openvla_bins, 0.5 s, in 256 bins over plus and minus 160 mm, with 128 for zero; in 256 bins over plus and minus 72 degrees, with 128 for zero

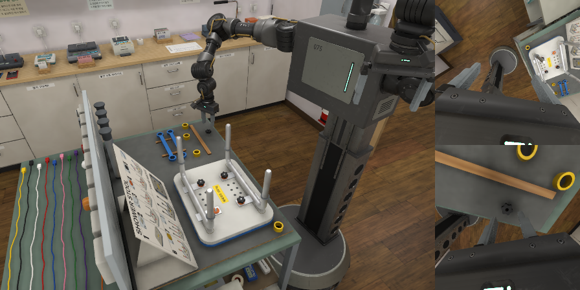R -49 -118 1471, 1 79 61, -81 -35 47, 44. L 387 -100 648, 1 79 61, -96 -17 23, 110. Base. Camera 876, -1 -79 -61

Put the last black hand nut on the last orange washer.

129 136 135 128 128 128 102 128 128 128 128 128 128 255 128 128 128
